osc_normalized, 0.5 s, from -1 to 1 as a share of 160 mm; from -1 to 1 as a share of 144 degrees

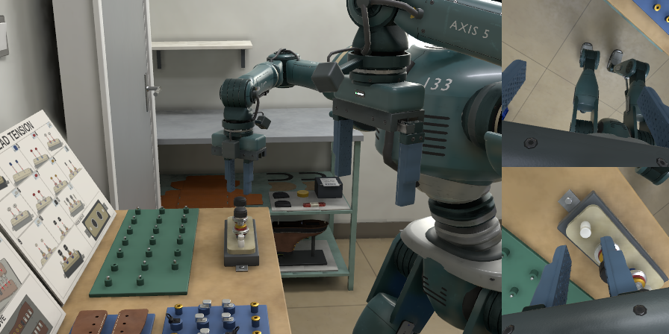R 285 -337 108, 0 0 -100, -59 81 0, 31. L 359 211 300, 0 0 -100, 0 -100 0, 110. Base. Camera 772 729 518, -42 -86 -30, -90 44 -1

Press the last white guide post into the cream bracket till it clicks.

[0.000, -0.001, 0.518, 0.000, 0.000, 0.000, 0.09, 0.000, 0.000, 0.000, 0.000, 0.000, 0.000, -1.00, 0.000, 0.000, 0.000]
